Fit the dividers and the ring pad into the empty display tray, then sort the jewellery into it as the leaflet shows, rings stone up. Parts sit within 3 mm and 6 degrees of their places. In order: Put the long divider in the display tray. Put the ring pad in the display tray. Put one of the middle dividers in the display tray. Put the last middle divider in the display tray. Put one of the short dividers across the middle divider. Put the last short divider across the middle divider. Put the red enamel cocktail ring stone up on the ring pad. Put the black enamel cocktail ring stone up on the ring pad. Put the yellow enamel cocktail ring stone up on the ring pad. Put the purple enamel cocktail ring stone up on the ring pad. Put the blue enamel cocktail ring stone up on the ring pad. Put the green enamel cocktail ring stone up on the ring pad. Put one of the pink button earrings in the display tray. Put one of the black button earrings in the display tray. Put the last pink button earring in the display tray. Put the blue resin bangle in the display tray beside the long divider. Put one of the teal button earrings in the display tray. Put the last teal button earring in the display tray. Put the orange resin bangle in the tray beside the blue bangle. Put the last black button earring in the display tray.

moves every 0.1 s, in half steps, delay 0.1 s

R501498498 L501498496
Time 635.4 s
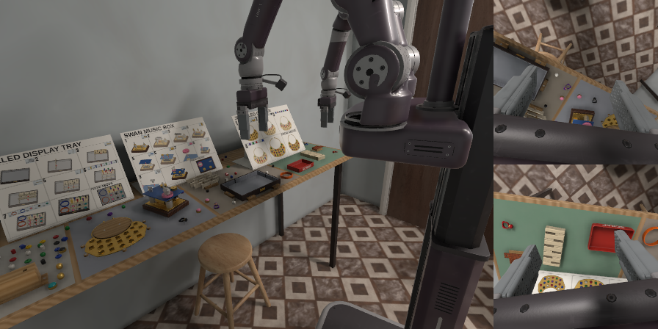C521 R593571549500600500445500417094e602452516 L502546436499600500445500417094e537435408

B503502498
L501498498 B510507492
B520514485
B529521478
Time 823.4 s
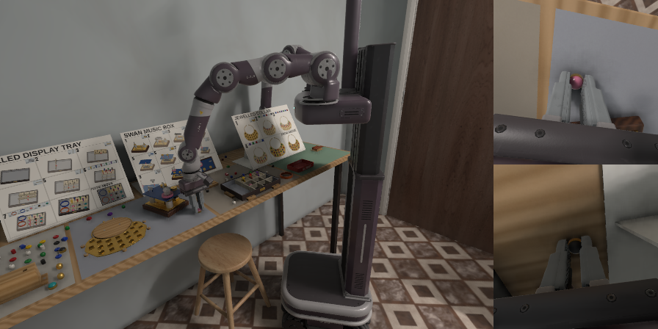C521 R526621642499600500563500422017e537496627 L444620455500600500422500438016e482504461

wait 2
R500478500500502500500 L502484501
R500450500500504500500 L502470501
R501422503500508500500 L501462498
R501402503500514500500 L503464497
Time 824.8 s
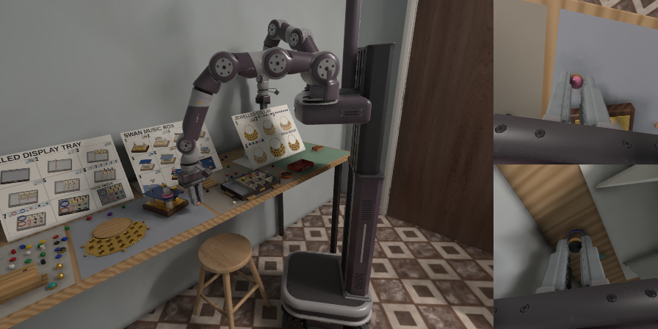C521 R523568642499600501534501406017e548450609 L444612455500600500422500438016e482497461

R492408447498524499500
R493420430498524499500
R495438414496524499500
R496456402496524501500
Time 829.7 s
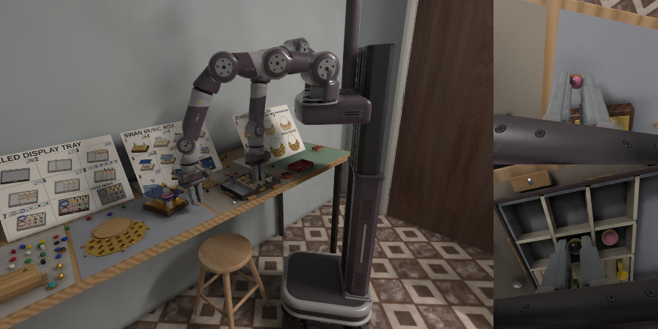C521 R505619507500600501422500438017e523495520 L444612455500600501422500438016e482497461

hold
hold
hold
R504500501500500500510
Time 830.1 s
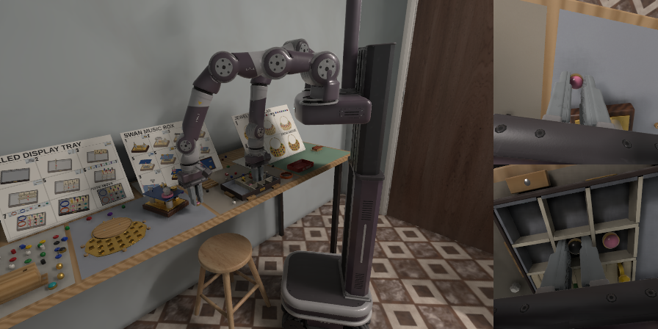C521 R504620507500600500422500438017e523496520 L444612455500600501422500438016e482497461

R504500501500500500504
hold
R502496501
R501492503
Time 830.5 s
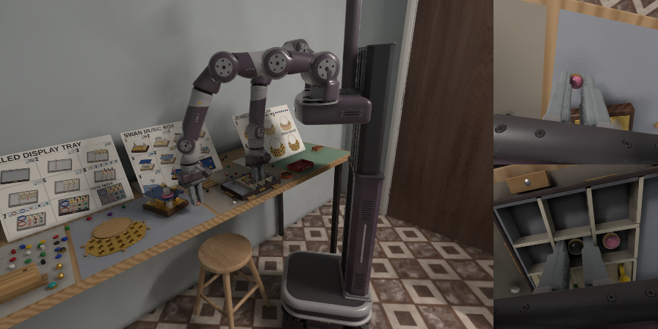C521 R505620507500600500422500438021e523496520 L444612455500600501422501438016e482497461

R501492503
hold
hold
hold
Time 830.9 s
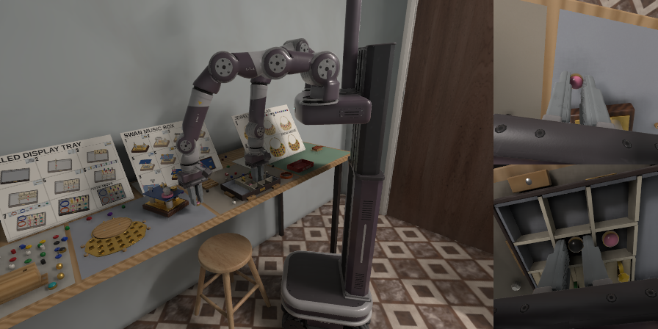C521 R504619507500600500422500438021e523495520 L444612455500600501422500438016e482497461

R502496501500500500496 L521496513
R502492501 L544494527
R503478503 L565490540
R504462506 L581490550
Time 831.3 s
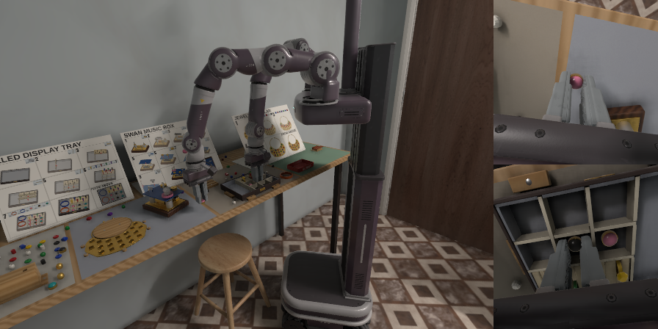C521 R504617507500600500422500438017e523493520 L452611460500600500422500438016e483491464

R503440518 L589490555
R500424534500500500509 L589490555
R500426544 L579490547
R501434549 L568492541
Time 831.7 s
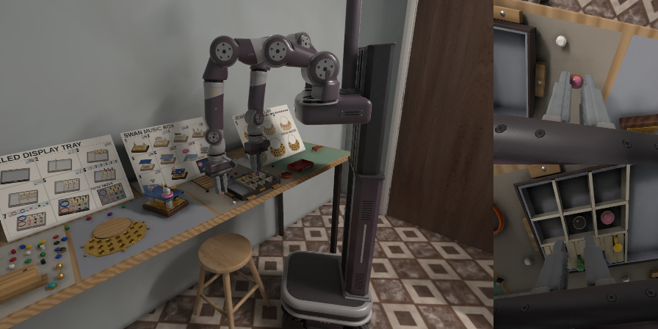C521 R504603513499600500422499438026e524479525 L470610471499600501422500438016e484484472

R502438551 L563492540
R501438555 L563492540500500500500
R502436559 L568492541
R502430566 L575492546
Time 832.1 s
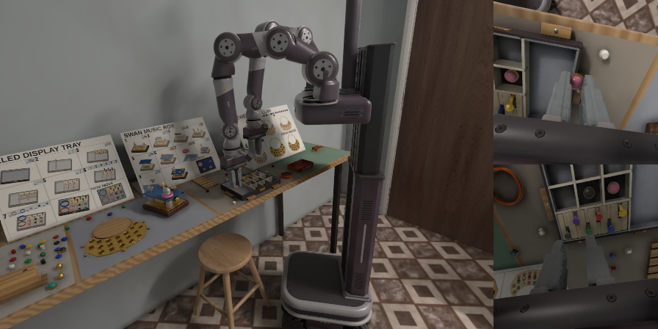C521 R504589524499600500422499438026e525466535 L483609480499600500422499438016e489482480

R503422573 L582492550
R503420581 L577500546
R504420585e523430564 L560510536e570512531
R504424585e530436562 L539520523
